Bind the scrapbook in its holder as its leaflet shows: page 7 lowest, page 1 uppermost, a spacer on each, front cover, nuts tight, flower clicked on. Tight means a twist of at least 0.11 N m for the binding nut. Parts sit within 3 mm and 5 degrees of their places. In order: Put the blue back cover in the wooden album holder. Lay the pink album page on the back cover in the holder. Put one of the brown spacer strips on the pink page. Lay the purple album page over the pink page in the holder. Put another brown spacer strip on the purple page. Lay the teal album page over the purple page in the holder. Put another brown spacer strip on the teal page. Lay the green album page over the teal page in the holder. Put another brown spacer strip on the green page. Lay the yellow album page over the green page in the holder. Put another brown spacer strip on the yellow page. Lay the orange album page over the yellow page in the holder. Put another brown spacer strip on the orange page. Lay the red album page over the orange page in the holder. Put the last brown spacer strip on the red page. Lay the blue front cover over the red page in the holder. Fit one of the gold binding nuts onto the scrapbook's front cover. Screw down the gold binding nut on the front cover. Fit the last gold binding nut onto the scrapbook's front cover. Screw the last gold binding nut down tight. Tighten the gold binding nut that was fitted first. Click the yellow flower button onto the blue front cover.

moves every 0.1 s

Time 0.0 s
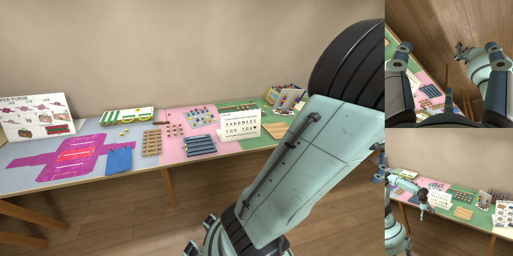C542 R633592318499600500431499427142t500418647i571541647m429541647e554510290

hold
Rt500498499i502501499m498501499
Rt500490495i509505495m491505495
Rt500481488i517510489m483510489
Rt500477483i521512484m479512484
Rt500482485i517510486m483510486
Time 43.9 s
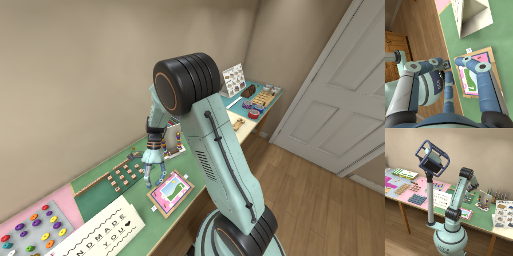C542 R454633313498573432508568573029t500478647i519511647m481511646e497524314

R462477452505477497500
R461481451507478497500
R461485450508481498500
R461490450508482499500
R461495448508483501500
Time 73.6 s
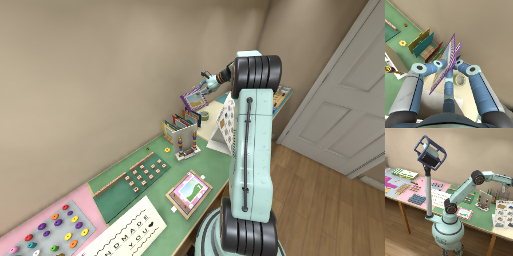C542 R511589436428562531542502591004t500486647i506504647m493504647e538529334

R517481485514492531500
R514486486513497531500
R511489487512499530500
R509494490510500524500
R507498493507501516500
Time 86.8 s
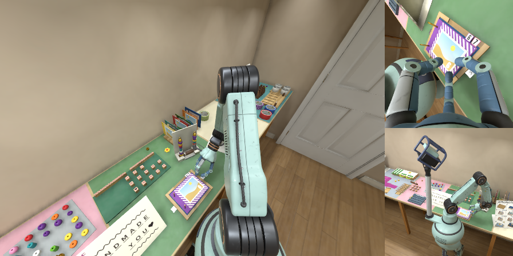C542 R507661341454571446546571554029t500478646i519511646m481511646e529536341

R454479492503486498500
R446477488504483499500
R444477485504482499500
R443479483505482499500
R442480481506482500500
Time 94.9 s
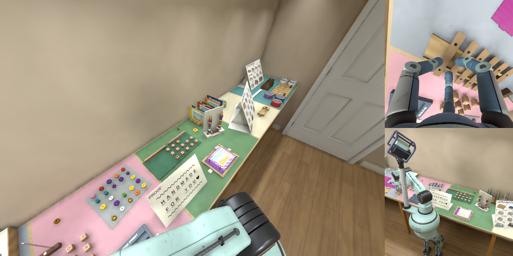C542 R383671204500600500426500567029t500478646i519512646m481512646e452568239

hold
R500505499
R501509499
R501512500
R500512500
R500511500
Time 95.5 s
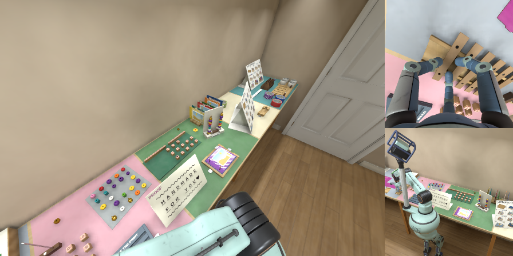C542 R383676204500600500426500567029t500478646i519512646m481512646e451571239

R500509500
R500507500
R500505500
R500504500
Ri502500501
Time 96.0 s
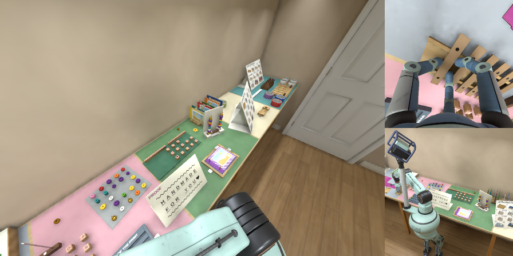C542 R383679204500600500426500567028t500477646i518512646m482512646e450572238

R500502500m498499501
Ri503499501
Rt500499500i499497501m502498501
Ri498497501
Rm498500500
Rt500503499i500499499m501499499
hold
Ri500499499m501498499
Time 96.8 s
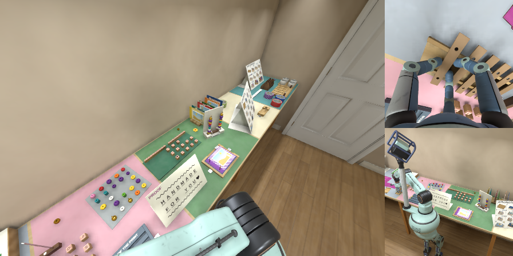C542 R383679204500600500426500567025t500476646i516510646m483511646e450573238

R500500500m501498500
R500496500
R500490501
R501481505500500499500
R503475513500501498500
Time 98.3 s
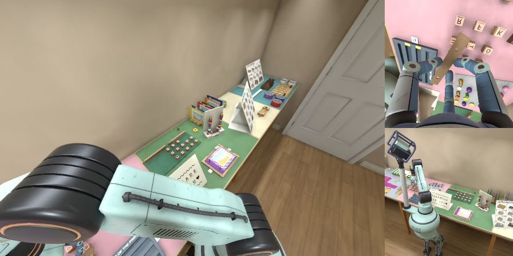C542 R398656257516599493450514586025t500477646i516510646m484510646e459543273

R518492563498511498500
R518493562499511499500
R520494562500512500500
R522495562500512501500
R523496560500511501500
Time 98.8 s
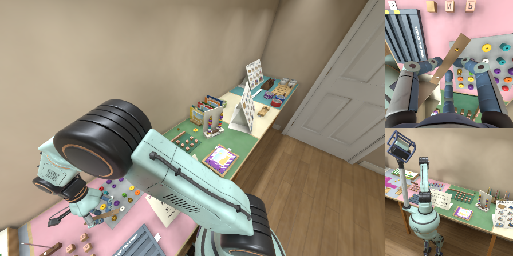C542 R409651294514598486472517594025t500477646i516510646m483509647e468536291

R524497560500511501500
R526498559501512501500
R528499559502512502500
R530500557502511502500
R534500556502512502500i501498500m501499499
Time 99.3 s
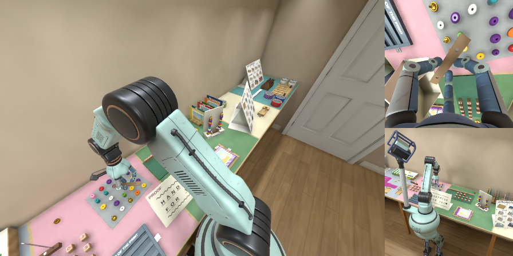C542 R423650326507599484492516598025t500477646i516510646m483509647e478532305

R536500554503512502500
R539500552503511502500
R542500550503511502500
R544501548503511502500
R547502545504511501500
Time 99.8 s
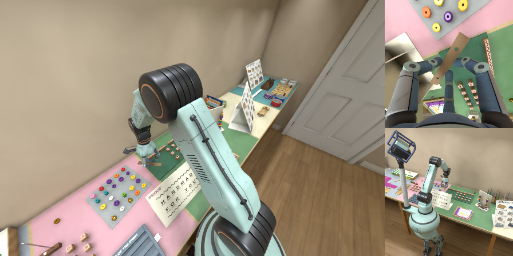C542 R442651351500599487511513599025t500477646i517510646m484510646e490529316

R549502542504511501500
R552502537504511500500
R554502534504511500500
R557502530504511500500
R559503526504511499500
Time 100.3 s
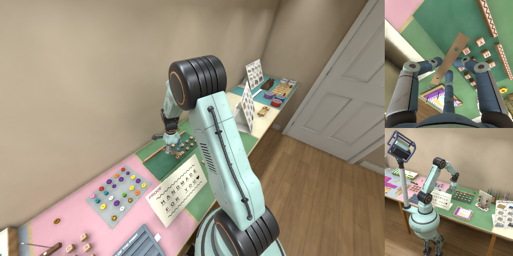C542 R473652373495600494533507594025t500477646i517510646m484510646e503527323

R560503520504511499500
R561504515503510499500
R563504508503510498500
R565505501502511497500
R564506492501511497500
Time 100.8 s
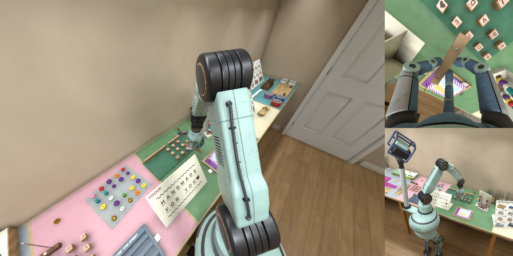C542 R507654380496600500552502586025t500477646i517510646m484510646e517524325

R561506485500511498500
R556507477500510498500
R551509472499509497500
R537514474498507497500
R522518481498505498500
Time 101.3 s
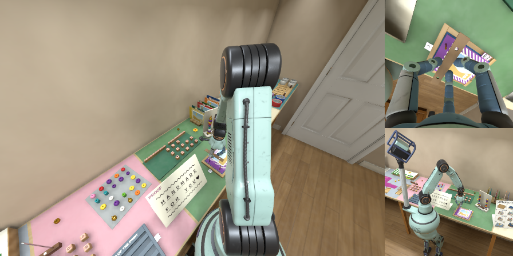C542 R533658370499600500565501576025t500477646i517510646m484510646e528522324

R510517490
R503513496
R500507499
Ri499499500
R500500500
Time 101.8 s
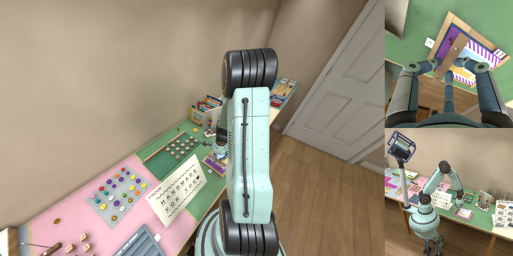C542 R537664366500600499567501574025t500477646i517510646m484510646e530524328

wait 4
R500500501
hold
hold
hold
R499500498
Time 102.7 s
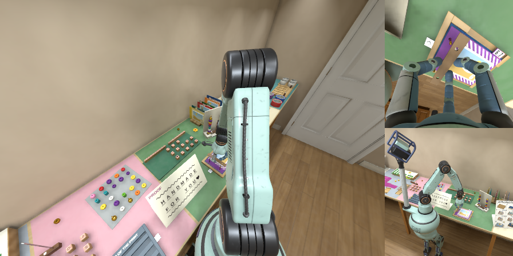C542 R537664366500600499567501574025t500477646i516510646m484510646e530524328

R497501496
R495502495500501500500
R495503494
R497504496
R499505499
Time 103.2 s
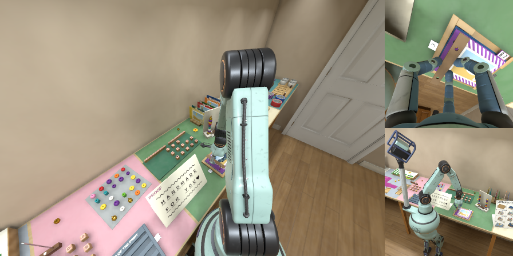C542 R536666364500600499568501573025t500477646i516510646m484510646e529524328

R500505500
R500505500
R500504500
R500503500
hold
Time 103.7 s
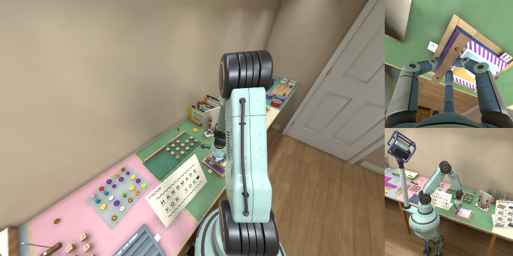C542 R535668364500600499568501573025t500477646i516510646m484510646e529526330

hold
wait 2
R500501501
R500504501500501500500
R500507500
R500510500
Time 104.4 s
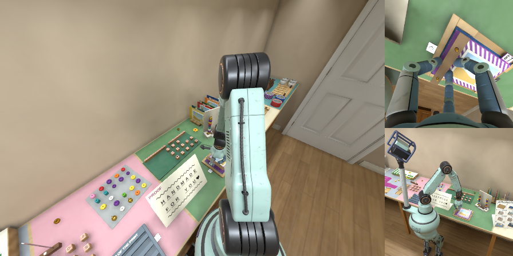C542 R535670364500600499569501573025t500477646i516510646m484510646e529527331

R500512500
R500511500
R500508500
R500504500
R500502500
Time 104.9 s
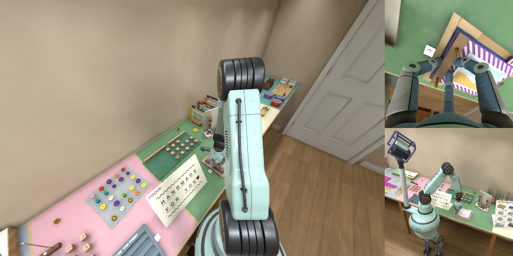C542 R535675364500600499569501573025t500477646i516510646m484510646e529530335

hold
hold
Rt500502500m499499500
Rt500501500i500499500m500499500
Rt500499500i501501500m499501500
Rt500497500i503502500m497502500
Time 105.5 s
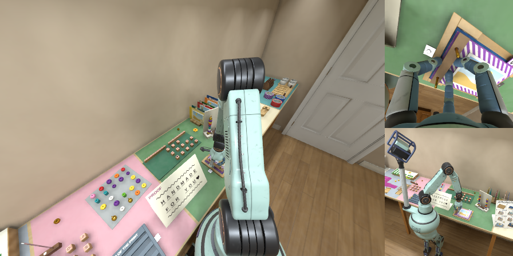C542 R535675364500600499569501573026t500476647i516510646m483510646e529530335

Rt500497500i503502500
Ri504502500m496502500
Rt500501500i504502500m496502500
hold
Rt500501499
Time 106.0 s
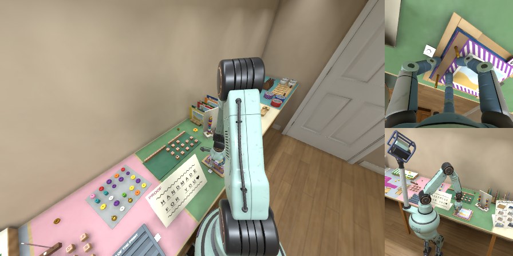C542 R535675364500600499569501573035t500474647i522513646m478513646e529530335

Rt500499500
R500499500t500499500
R499495500
R499490499
R499479500
R498469504
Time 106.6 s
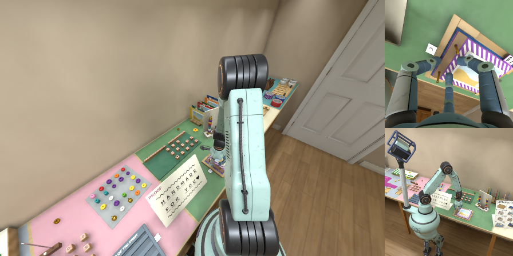C542 R535670364500600499569501573036t500474646i522513646m478514646e529527331

R495464514500500501500
R492462525499500502500
R487463537498501503500
R483464545497501504500
R480466548497500504500
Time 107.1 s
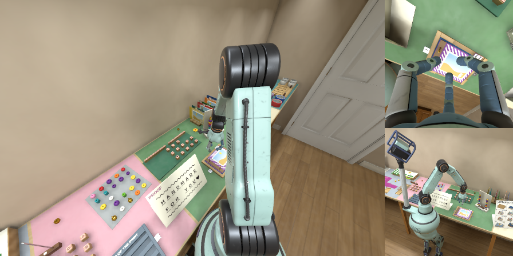C542 R529650379496600497569505572036t500474646i522513646m478514646e527522324

R478467548497500503500
R475470548496500503500
R473473549496500504500
R471476551497500504500
R470479550499500504500
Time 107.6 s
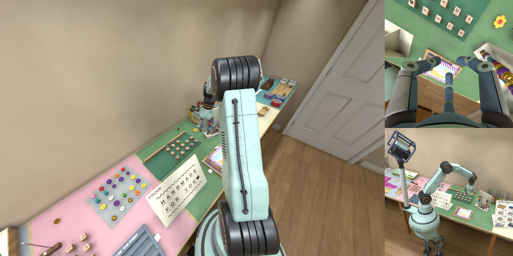C542 R516634405491599490569514572036t500474646i522513646m478514646e524531335

R468481548500499505500
R468480546501499505500
R469478543503499505500
R471477538504499506500
R478480528504499505500
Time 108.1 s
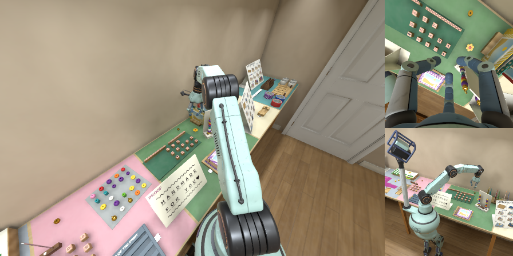C542 R499621429483598492566518573036t500474646i522513646m478514646e520547349

R485486518504499504500
R493493509
hold
hold
hold
hold
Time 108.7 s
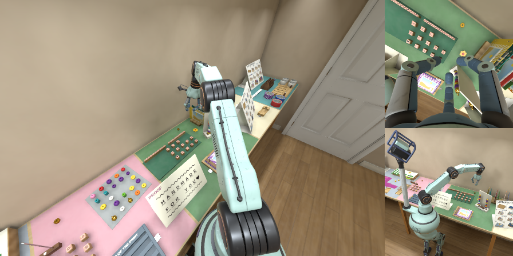C542 R495617434479598495565517574036t500474646i522513646m478514646e520550351

B500497500
B500492500
B500486501
B500481501
B500476501
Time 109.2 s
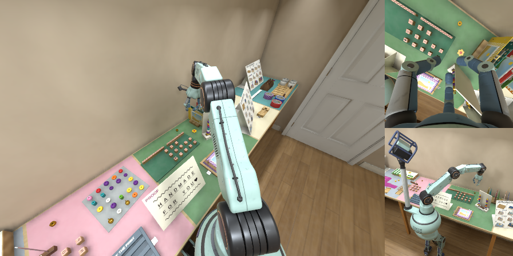C542 R495617434479598495565517574036t500474646i522513646m478514646e520550351

R500500500 B500472501
B500469501
B500466501
B499465501
B499464501
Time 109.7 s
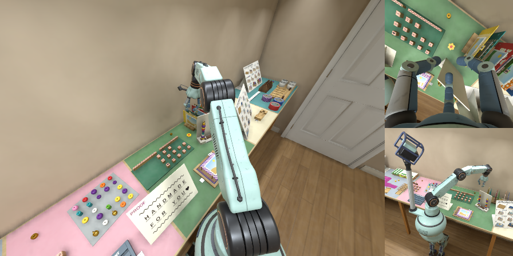C542 R495617434479598495565517574036t500474646i522513646m478514646e520550351

B500464501
B500465502
B500468502
B500470501
B500473500
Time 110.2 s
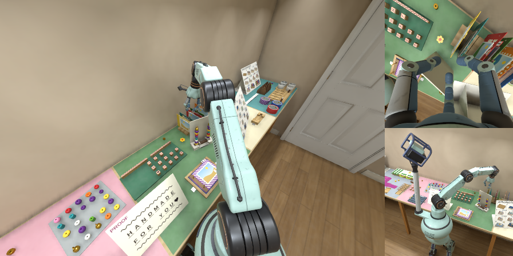C542 R495617434479598495565517574036t500474646i522513646m478514646e520550351

B500478501
B500483501
B500488501
B500494500
hold
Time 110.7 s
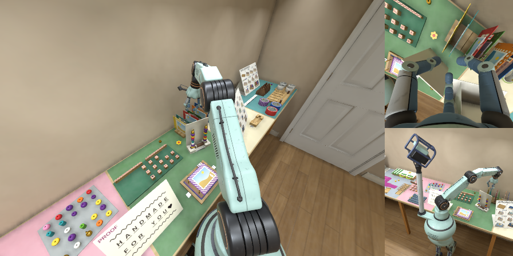C542 R495618434479598495565518574036t500474646i522513646m478514646e519550351

hold
hold
hold
hold
R501504500t500505500i497498500m503498500
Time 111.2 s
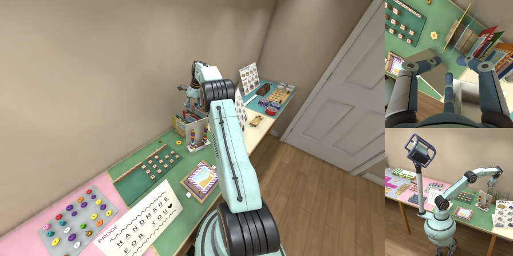C542 R495617434479598495565517574036t500474646i522513646m478514646e520550351

R501508499
R501511499500499499500t500505500i497498500m503498500
R501513499t500505500i496498500m503498500
R501519500500499499500t500504500i496498500m503498500
R501525501i496498500m503498500
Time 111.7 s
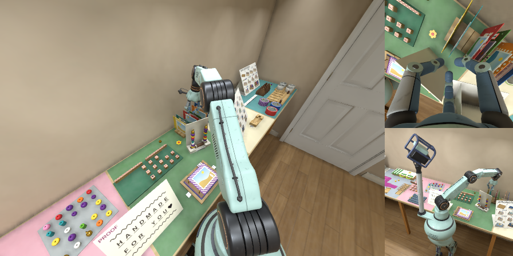C542 R496624433480598495564517575024t500482646i517510646m482511646e519551351

R501532503500500500500i499499500m501499500
R501535504500501501500t500502499i498498499m502498499
R501529502
R501519501501501501500i498499499m502499499
R501509500
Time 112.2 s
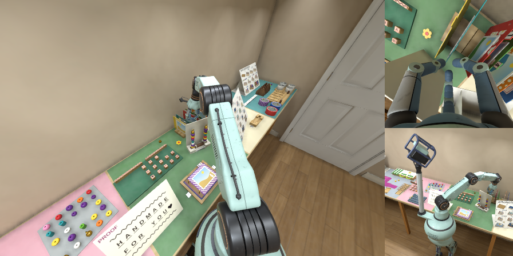C542 R496638434480598495564517574018t500484646i515508646m484509646e519556354

R501503500
hold
hold
R499505500500500499500
R498510499501500499500
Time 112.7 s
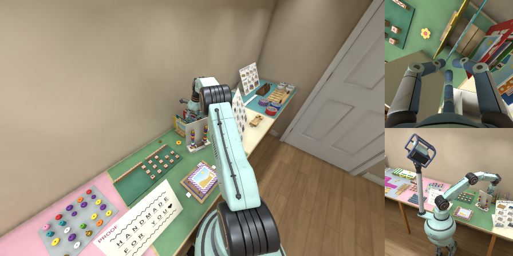C542 R496641435480598496565517574017t500484646i514508645m485509645e519556354

R496515499502500498500
R496518500502501498500
R497521501
R498521501
R498519502
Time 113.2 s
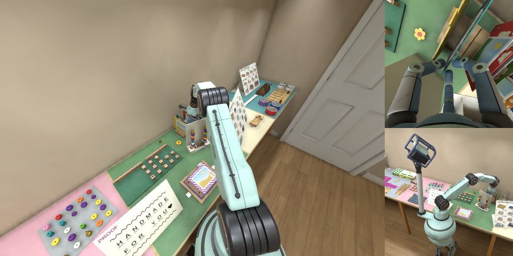C542 R495651435482598498566514574017t500484646i514508645m485509645e517559355

R498517502
R499511501
R500507500
R500504500
hold
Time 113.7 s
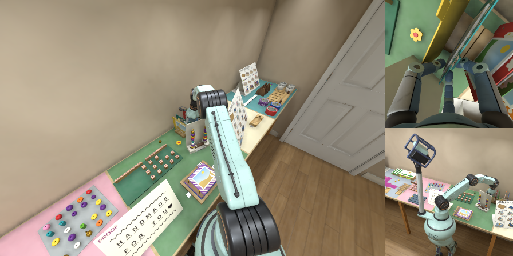C542 R494656435482598498566514574017t500484646i514508645m485509645e517562357

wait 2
Rt500502501i498499501m502499501
Rt500503501
Rt500503501i498498501m502499501
Rt500504500i497498500m503498500
Rt500505500i496498500m504498500
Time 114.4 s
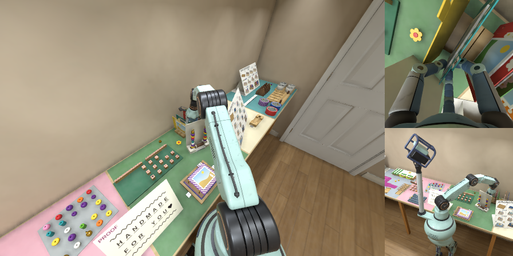C542 R494656435482598498566514574011t500488647i512507647m488507646e517562357

Rt500501500i496497500m504498500
Rt500499500i495497500m504497500
Rt500499499i495496499m504497499
Ri494496499m505497500
Rm505497500
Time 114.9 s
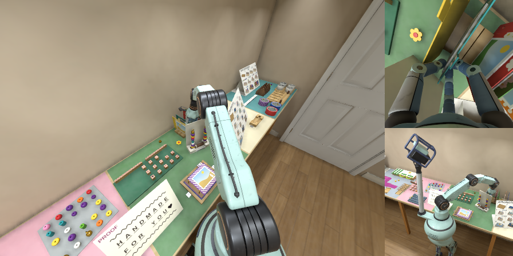C542 R494656435482598498566514574005t500486647i507505648m492505647e517562357

hold
Rt500504498i497497497m503498497
hold
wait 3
R500496500m502498499
R500490500501500499500
